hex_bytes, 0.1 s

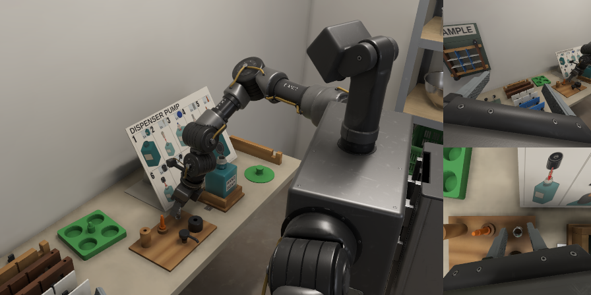R -128 928 1165, -36 92 15, 38 0 93, 42. L -240 590 503, -56 7 82, 79 36 50, 110. Camera 1758, 1 52 86, 100 -1 0

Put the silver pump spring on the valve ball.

800800800800800800E06800800800800800800000
